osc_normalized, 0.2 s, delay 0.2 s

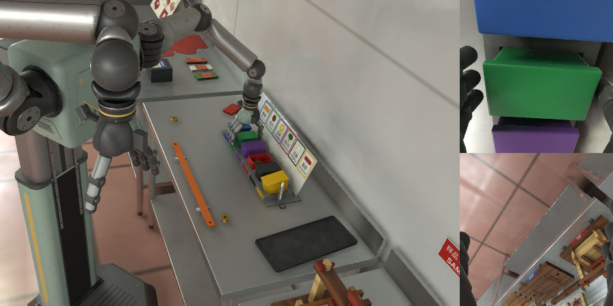R 455 -309 549, 0 0 -100, 0 100 0, 126, tips 0 -75 145, 23 74 147, 0 74 147, -23 74 147. L 267 658 56, 0 0 -100, 64 77 1, 107, tips 0 63 145, 23 -61 147, 0 -61 147, -23 -61 147. Base. Camera 901 -799 1101, -35 73 -58, 86 50 11

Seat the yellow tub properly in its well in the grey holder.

[0.000, 0.000, 0.000, 0.000, 0.000, 0.000, -1.00, 0.000, 0.000, 0.000, 0.000, 0.000, 0.000, 0.000, 0.000, 0.000, 0.000, 0.000, 0.000, 0.024, -0.023, 0.182, 0.005, -0.002, -0.001, -0.70, 0.000, 0.000, 0.000, 0.000, 0.000, 0.000, 0.000, 0.000, 0.000, 0.000, 0.000, 0.000, 0.000, 0.000, 0.000]
